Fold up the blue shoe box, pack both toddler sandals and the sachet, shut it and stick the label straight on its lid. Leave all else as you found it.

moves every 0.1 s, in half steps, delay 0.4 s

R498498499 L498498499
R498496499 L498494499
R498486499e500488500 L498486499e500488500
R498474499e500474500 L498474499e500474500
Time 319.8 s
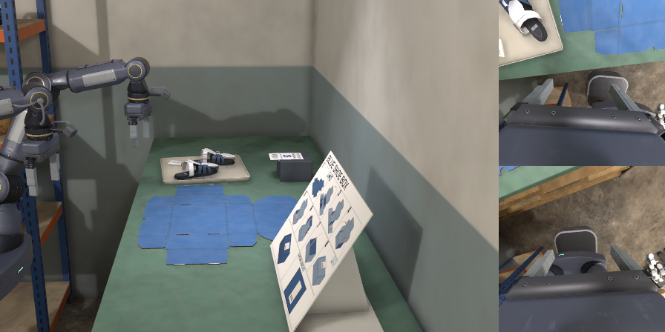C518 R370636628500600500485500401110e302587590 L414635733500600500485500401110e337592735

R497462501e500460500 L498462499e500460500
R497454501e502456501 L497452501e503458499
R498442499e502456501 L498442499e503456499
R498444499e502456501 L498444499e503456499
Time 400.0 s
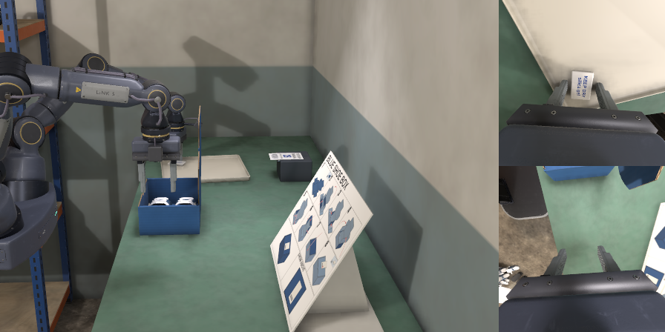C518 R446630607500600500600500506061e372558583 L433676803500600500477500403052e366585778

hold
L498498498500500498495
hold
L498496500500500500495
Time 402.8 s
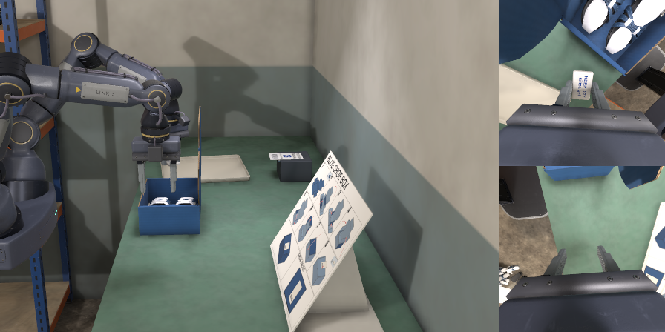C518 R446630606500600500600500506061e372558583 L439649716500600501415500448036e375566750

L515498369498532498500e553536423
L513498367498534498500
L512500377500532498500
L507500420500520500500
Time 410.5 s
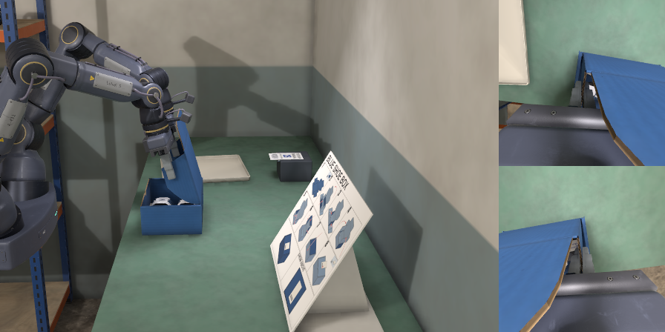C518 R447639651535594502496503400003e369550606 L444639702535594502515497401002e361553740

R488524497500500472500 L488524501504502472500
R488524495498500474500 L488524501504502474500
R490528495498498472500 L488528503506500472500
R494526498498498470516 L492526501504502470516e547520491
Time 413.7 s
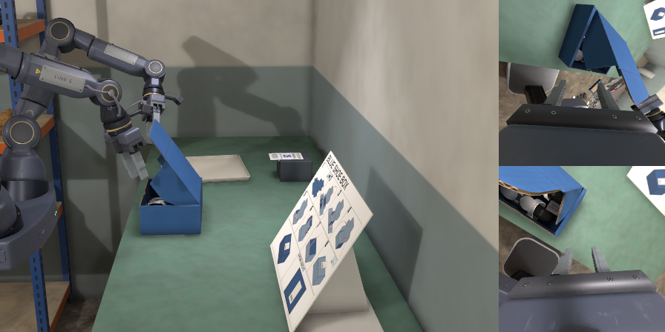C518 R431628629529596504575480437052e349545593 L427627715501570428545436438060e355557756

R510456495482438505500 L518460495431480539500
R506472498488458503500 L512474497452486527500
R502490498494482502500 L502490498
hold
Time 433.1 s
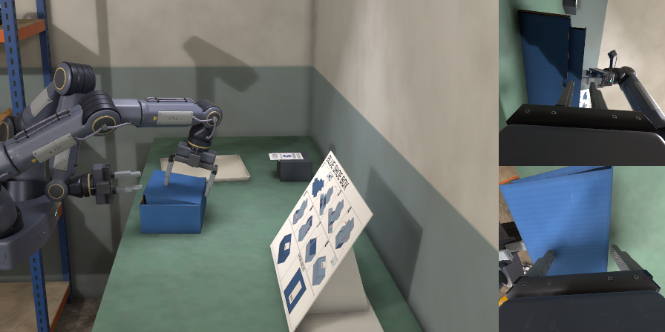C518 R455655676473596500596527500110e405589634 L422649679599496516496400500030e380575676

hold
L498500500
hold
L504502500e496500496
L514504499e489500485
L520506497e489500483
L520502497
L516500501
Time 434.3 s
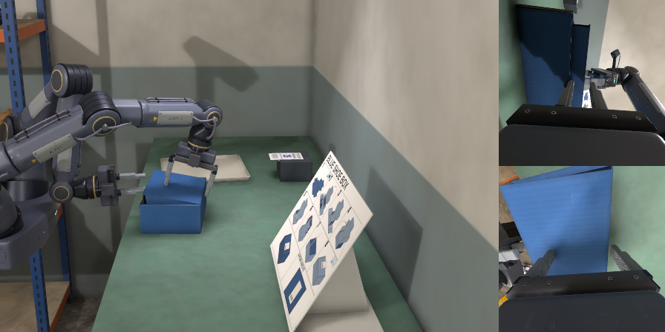C518 R455655676473596500596527500110e406589635 L427650678599496516496400500030e379575674

hold
L508498501
L512498501
L514498501
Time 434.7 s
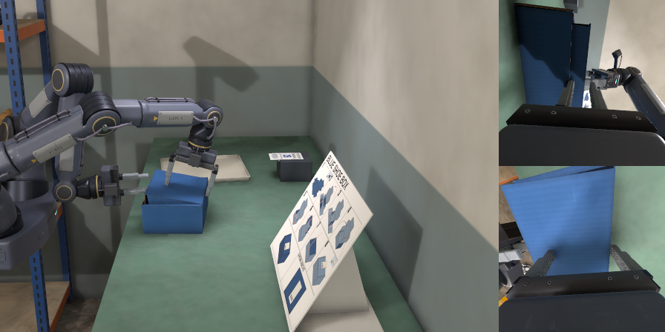C518 R456655676473596500596527500110e406589635 L428650678599497516497400500030e379575675

L516498501
hold
hold
hold
hold
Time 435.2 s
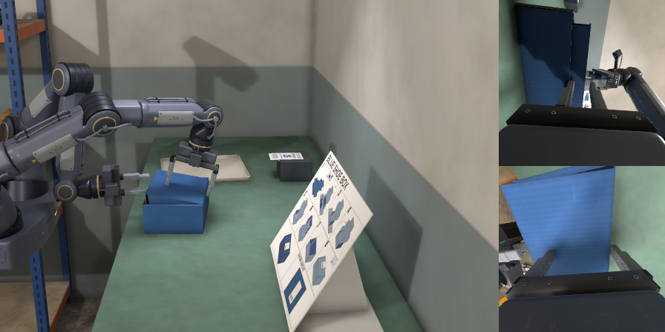C518 R456655676473596500596527499110e406589635 L429650678599497516497400500030e379575675

hold
hold
hold
R494502502 L494496502
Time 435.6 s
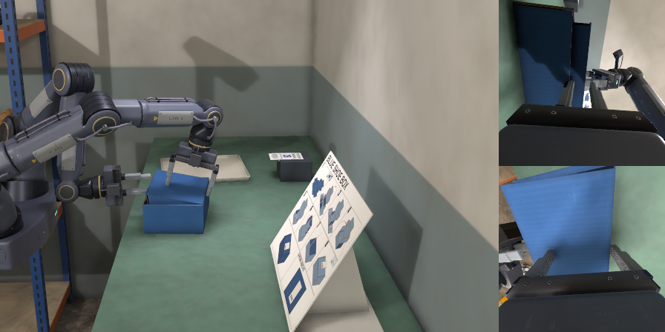C518 R456655676474596500596526499110e406589635 L430650678599497516497400500030e380575676

R496502502 L482496503
R498502502 L468496502
R500502502 L462496499e480500477
R500506502 L472496500e480498477
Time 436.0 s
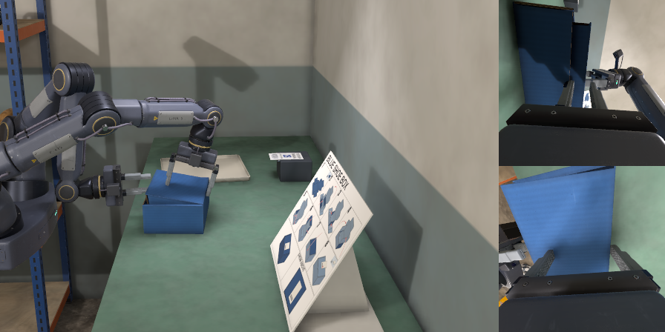C518 R456655676473596500596527499110e406589635 L429650678599497516497400500031e379575675

R500512500 L488496501
R500516500
R500514500
R498508500
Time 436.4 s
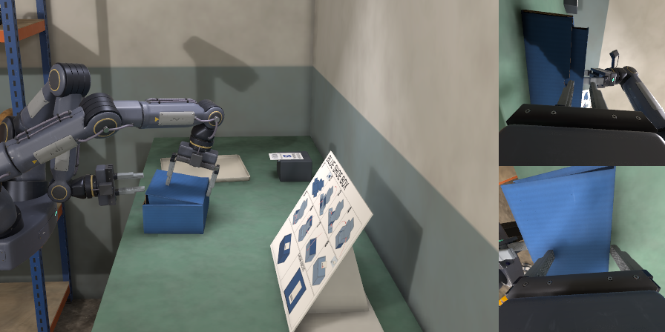C518 R456655676472596500596528500110e406591635 L423650678599497516496400500030e376575672

hold
hold
hold
R498506500
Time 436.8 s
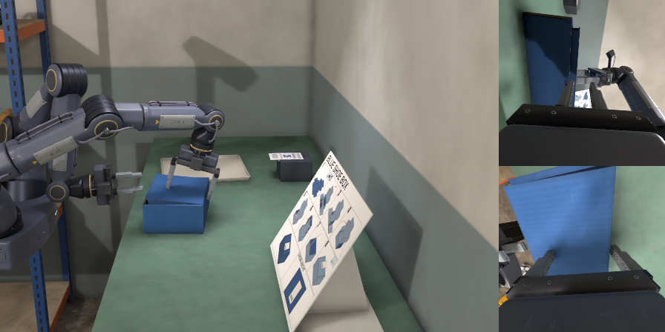C518 R456658676472596500596528500110e406591635 L423650679599496516496400500030e376574672

R498514500
R498518500
R500516500
hold
hold
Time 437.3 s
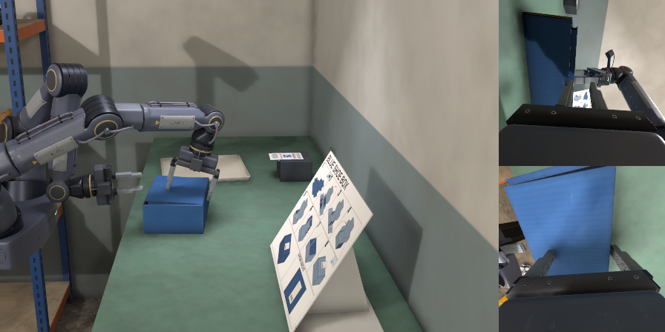C518 R456659676472596500596528500110e407592635 L423650679599496516496400500030e376574672

hold
R502490500 L505468518499514514500e463438540
R502474500 L511440541498528528500e422378589
R502440502 L521442570498526526500e434386618
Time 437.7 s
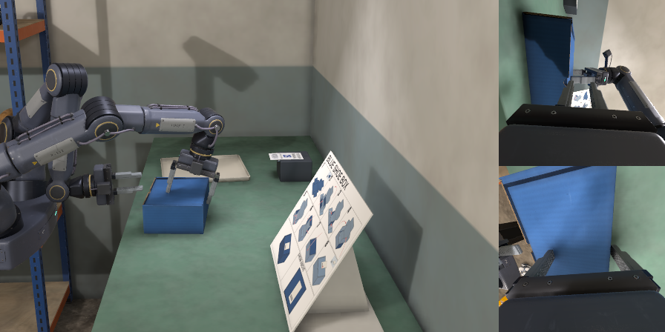C518 R456661676472596500596528500110e407592635 L423650679599496516496400500030e376574672

R500408502500500498460 L538468589501514516500e480436619
R500414496500500496460 L557488602501504508500e517474605
R499446488500500494460 L565492603500502504500e524488594
R497472482501500492500 L565494601e522496584
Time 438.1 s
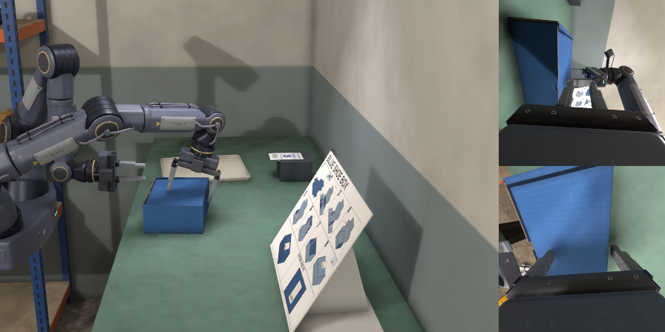C518 R457653676473596500596527500110e406591636 L427641688599511501511401500030e366557686

R495480480501500492460 L565496599500500502500e519502575
R495478480501500490460 L571496599e520506565
R495478482499500490460 L574496595500498502500e520510555
R497476482499500490460 L578500591e527518546
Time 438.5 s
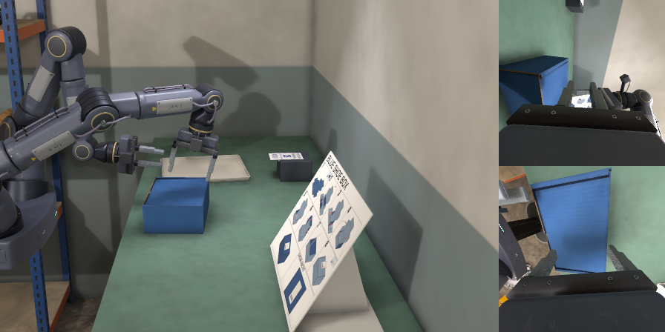C518 R457643674476597500597524500085e404585634 L439639707599514500514401500030e369554706

R497476482501500490460 L582500590500498500500e533526538
R497478482501500490460 L584502586500498500500e538532533
R495478480501500490460 L589502584500496500500e540536531
R495478482501500490500 L587502582e540540529
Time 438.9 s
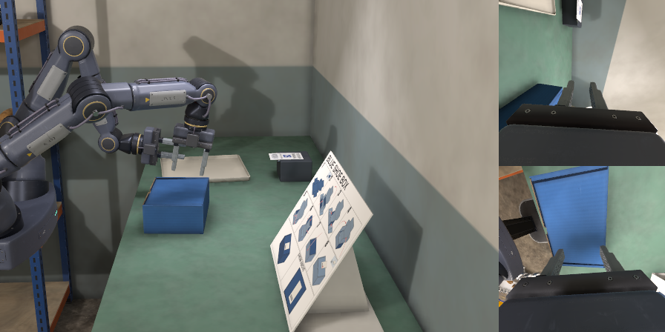C518 R457638670484599500599516500048e400577629 L457639729599515501515401500030e374556718

R497476480499500490500 L589502582500496498500
R497476480499500492500 L587502580
R497476482501500490500 L589502580500496498500
R497478482501500490500 L587500580e542558533
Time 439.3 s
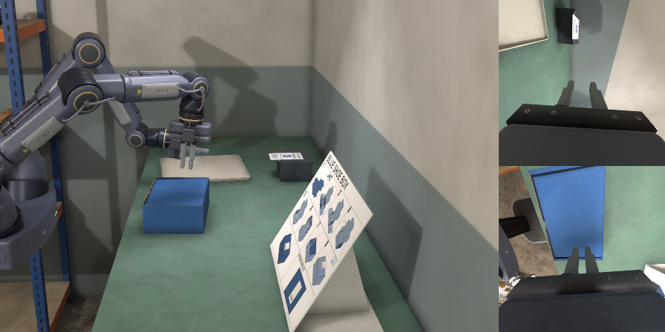C518 R457634667491600500600509500000e396571624 L473640745599515503515401500030e381563725

R497478480501500490500 L585500578e542564533
R497484484 L562500556498498498500
R497492492 L529500522
hold
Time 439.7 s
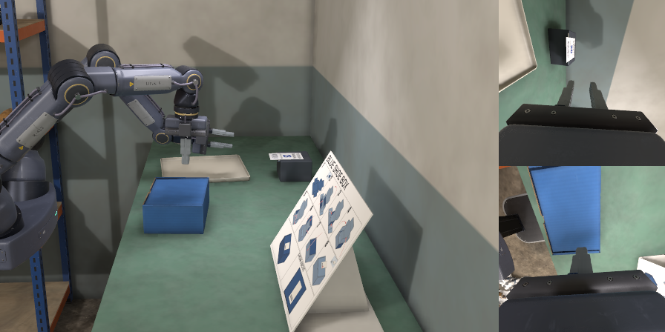C518 R456630663497600500600503500000e392566621 L491641763599514505514401500030e389573732

L500496494500500500500
hold
hold
L498498496
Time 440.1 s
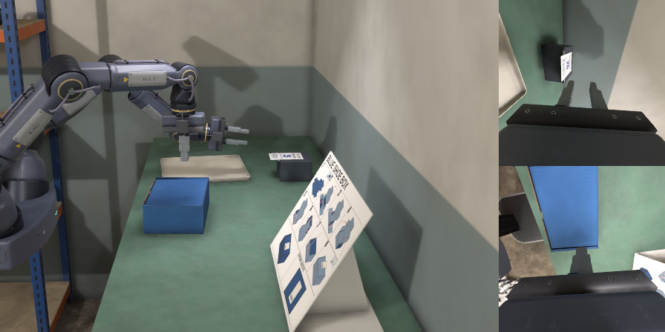C518 R456628661500600500600500500000e390564619 L499641771599514506514401501030e393579736

hold
hold
L498498494
hold
hold
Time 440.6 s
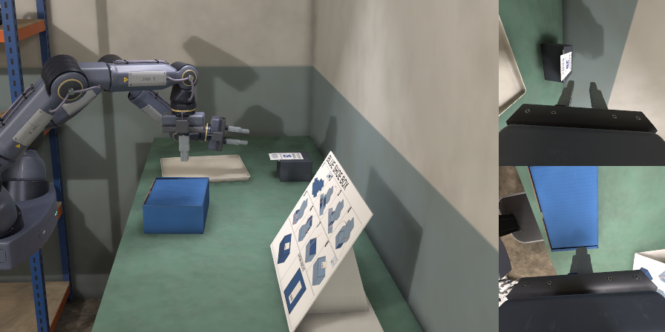C518 R456628661500600500600500500000e390564619 L500641770599514506514401501030e393579736

hold
L524528502
L550558503
L562578506
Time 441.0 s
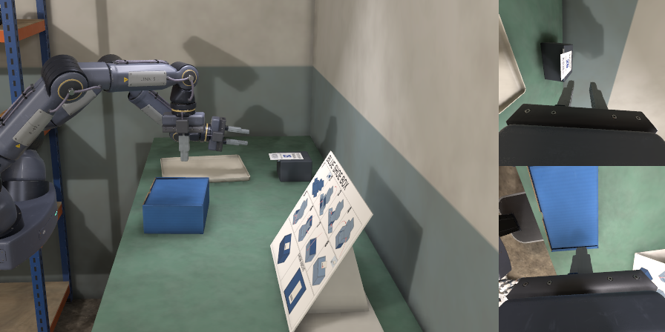C518 R456628661500600500600500500000e390564619 L500641770599514506514401501030e393579735

L560570506
L554550506
L548526503500498500486e522568501
L540508503e516552499
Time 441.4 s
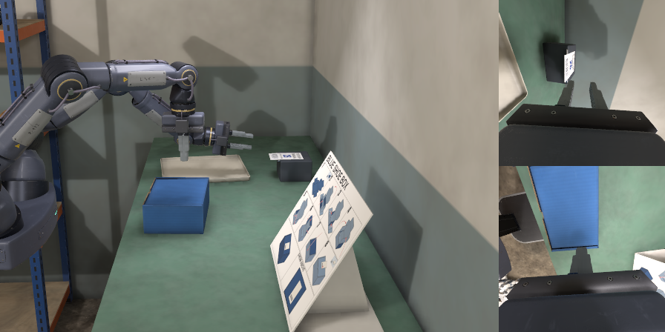C518 R456628661500600500600500500000e390564619 L507649770599514506514401501030e399591737

L532498500500500500470
L518496499
hold
hold
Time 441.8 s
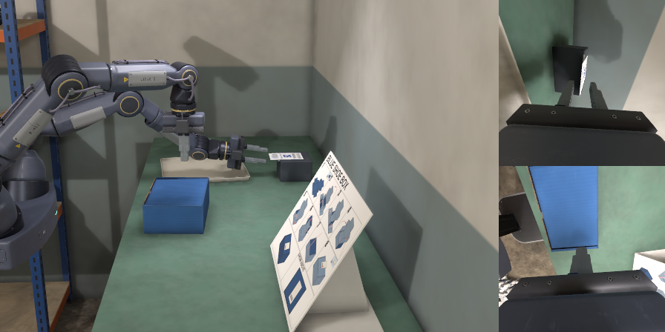C518 R456628661500600500600500500000e390564619 L518659772599514507514401501030e404605738

L496502500
L488498499
L476488496
L450468495
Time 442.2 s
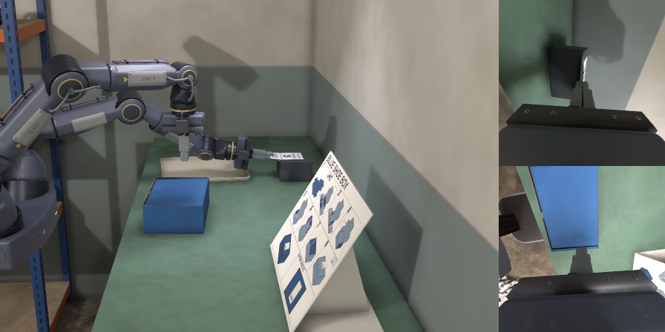C518 R456628661500600500600500500000e390564619 L521658772599514506514401501000e404607738

L428444493
L416428490e463398485
L407424486
L400434463
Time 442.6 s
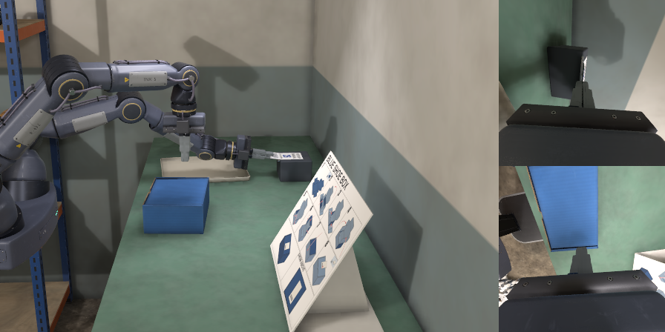C518 R457628661500600500600500500000e390564619 L519657772599514506514401501000e403601738

L398458439500502500500
L401480417500504500500e456432463
L406492411500504498500e463446457
L408496408500504498500e465454460
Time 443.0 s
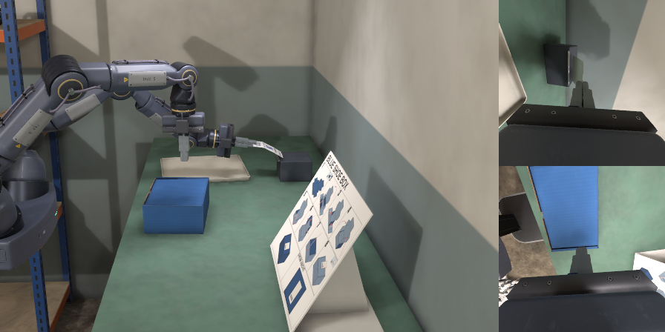C518 R456628661500600500600500500000e390564619 L501643769599514507514401501000e393579734

L406498407500504500500e464456464
L404496403500504500500e464460464
L406498405500504500500e466466464
L408498406500504500500
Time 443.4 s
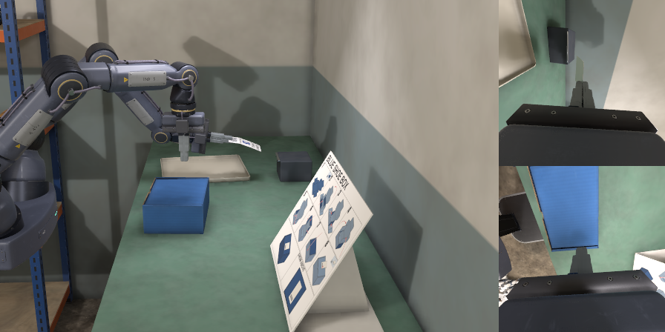C518 R456628661500600500600500500000e390564619 L482640753599514505514401501000e384566727

L410498404
L419500394500504500500
L433502389e486492435
L448506378e492500417
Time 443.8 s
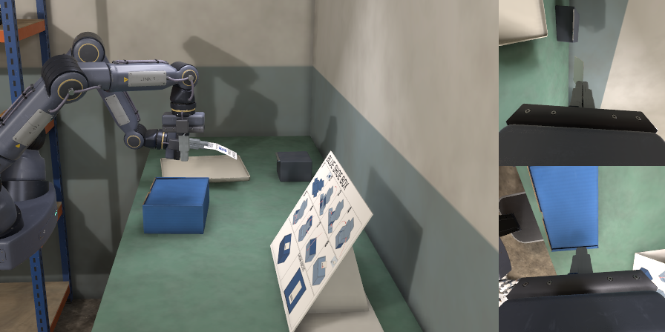C518 R456628661500600500600500500000e390564619 L463640734599514502514401501000e376558720

L462508375e490508411
L474510374e488512411
L479508370e482514411
L481508372e478516414
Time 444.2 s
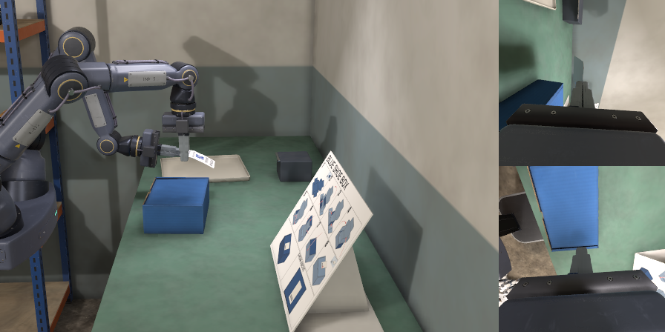C518 R456628661500600500600500500000e390564619 L447640712599514500514401501000e372555707

L480510378
L485506425
L492502471
hold
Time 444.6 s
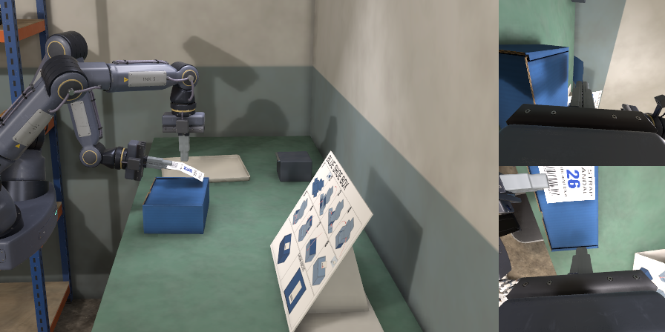C518 R456628661500600500600500500000e390564619 L442642686599514500514401500000e369558689

hold
hold
hold
L500498504
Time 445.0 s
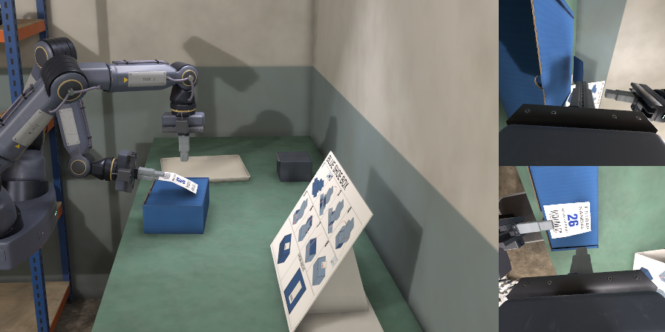C518 R456628661500600500600500500000e390564619 L440644673599514500514401500000e367559683

L500498506
hold
hold
R500502504 L498502500
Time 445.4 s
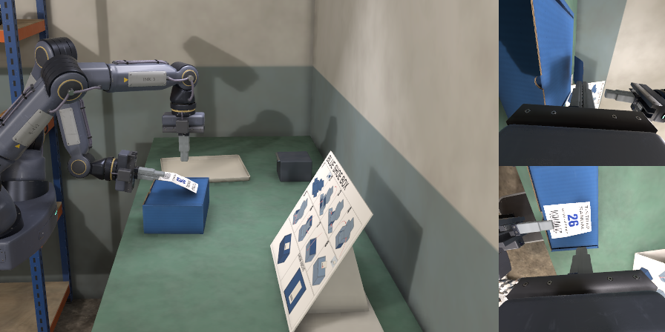C518 R456628661500600500600500500000e390564619 L440644673599514500514401500000e367559683

R501528516 L492518499
R504558530 L486534497500502498500
R505574538 L486538499
R505574540 L490532499
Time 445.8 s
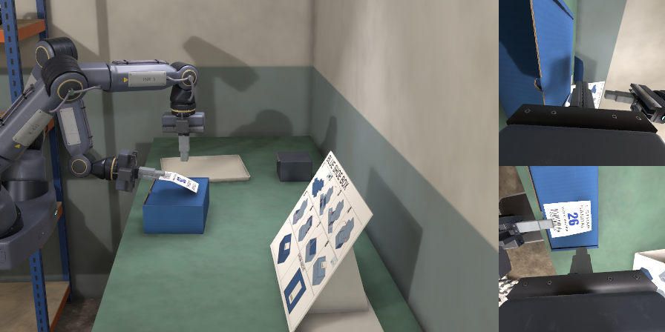C518 R456628661500600500600500500000e391564619 L440644674599514500514401500000e367559683

R505574540 L492522499
R506570536500500498500 L496514500
R502558524
R499544510
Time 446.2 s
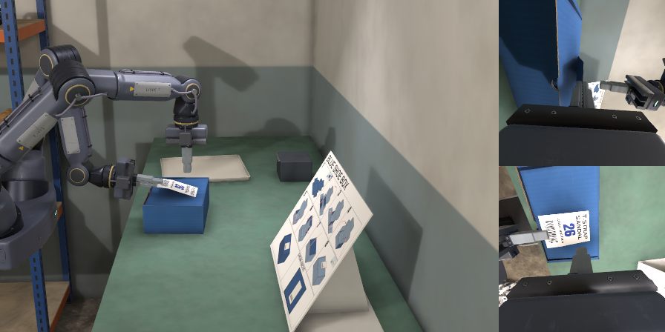C518 R458642668499600500600501500000e395570624 L438651673599514499514401500000e371565678

R498530500
R498522500
R498510500 L498496502
R498510500 L496494502500500500512
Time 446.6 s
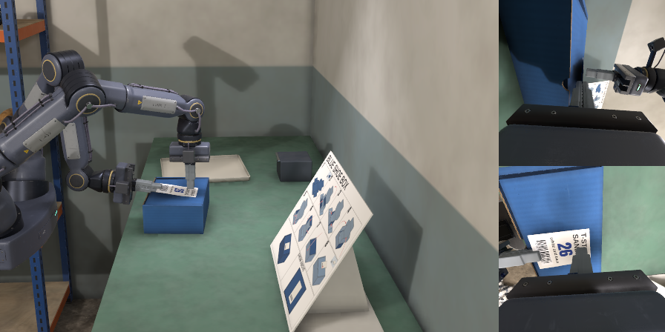C518 R459654673500600500600500500000e398575628 L438653673599513499513401500000e373567677

L496494502
hold
hold
hold
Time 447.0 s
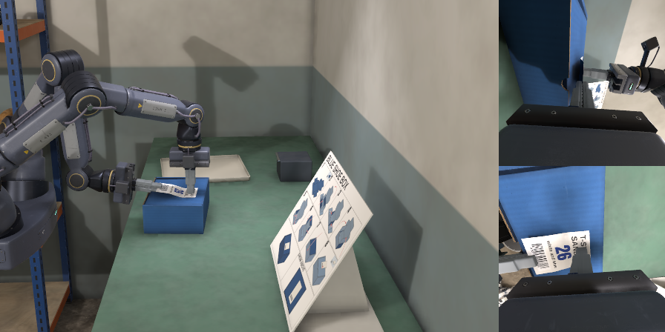C518 R459656673501600500600499500000e399575628 L438652673599514499514401500000e372567677

hold
hold
hold
hold
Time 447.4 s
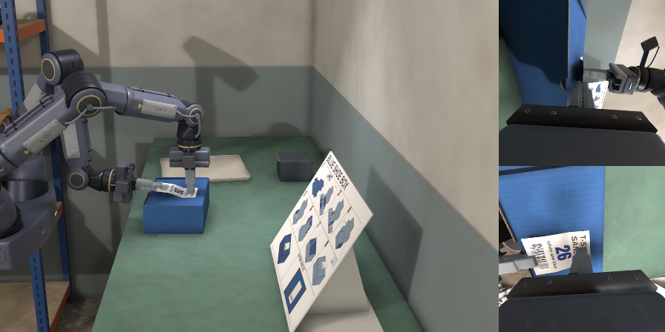C518 R459656673500600500600500500000e399575628 L438652673599514499514401500000e372566677

hold
L498498500
L482496501
R498506500500498500528 L466496500500500502500
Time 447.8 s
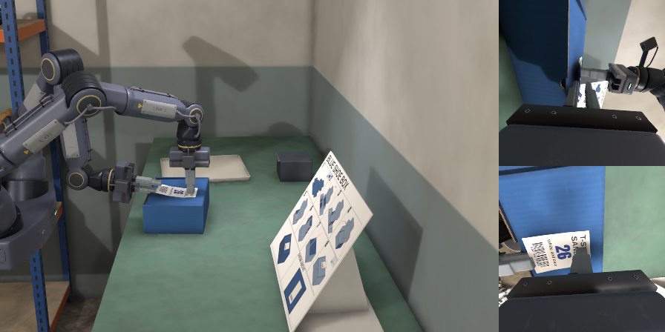C518 R459656673501600500600499500000e399575628 L437652673599514499514401500012e372566677

R496494500 L454494499500500506500
R490476501 L454494499501500510500
R468460502 L464490502501500514500
R446456500 L478486501501500514500
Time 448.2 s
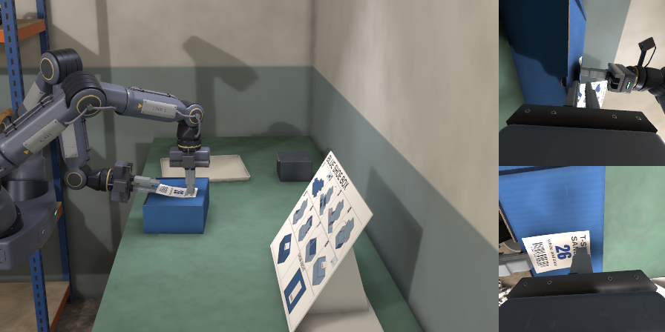C518 R459656673501600500600499500000e399575628 L434652673599514499514401500012e371565677

R434482500
R438512500
R460532501 L500500500
R482534501
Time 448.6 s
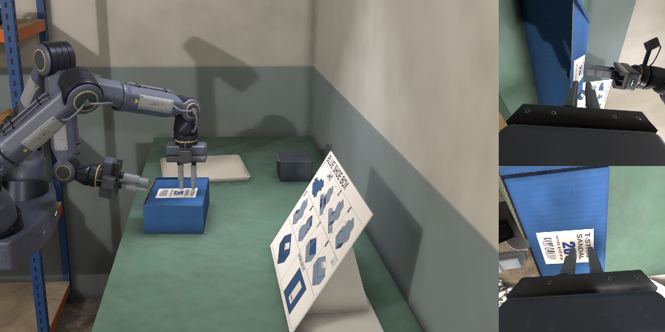C518 R453650673501600500600499500028e395569625 L427650673597523499523403500012e365559682

R494532500
R496524500
R498514500
hold
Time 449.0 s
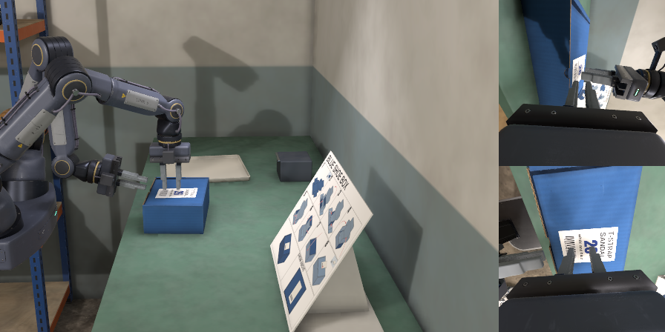C518 R445655674501600500600499500028e392566624 L427650673597524499524403499012e365558682

hold
hold
R496496500 L499484512500500504540e482480523
R496474498500500504532 L498468524499500508540
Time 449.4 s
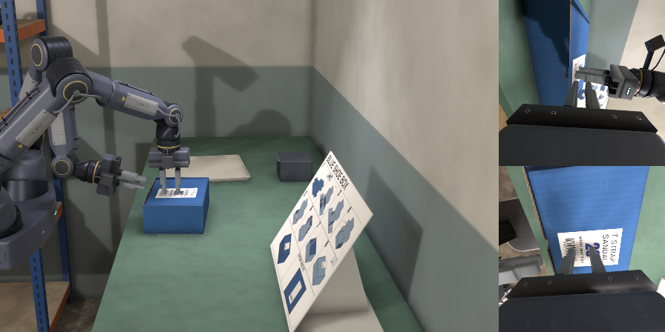C518 R445656674502600500600498500028e392566624 L427650673597524499524403499012e365558682

R496434496 L496458532499500508540
R497402486500500500500 L496458532499498508540
R495406458 L498460530499498508540
R491426425 L498462528499500508535
R490448405 L498462528499500508500
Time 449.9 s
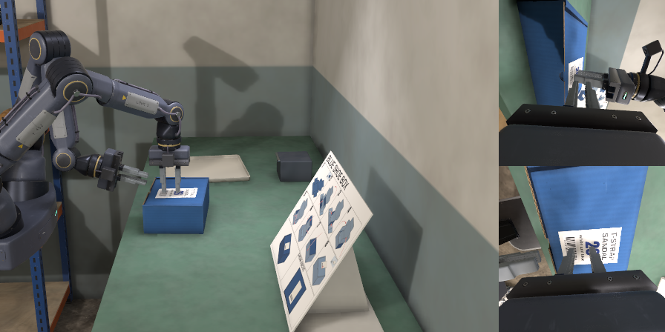C518 R445651673500600500600500500028e391565623 L427645677596528499528404500012e360552691

R489454397 L498460530499500508500
R489458393 L498460530499500508500
R489462401 L498464528500500506500
R492476435 L499476518
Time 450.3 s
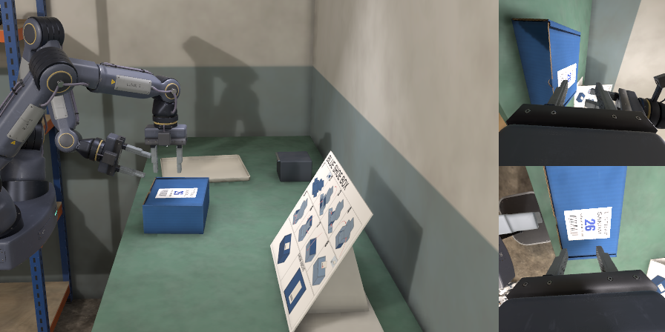C518 R443634657500600500600500500060e383558613 L427636684594534500534406500052e351545705

R497490478
hold
hold
hold
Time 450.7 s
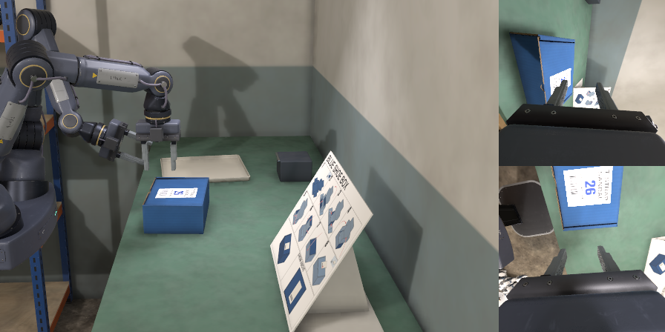C518 R442628641501600500600499500060e375553602 L427630688593537499537407500060e343542718

hold
hold
hold
hold
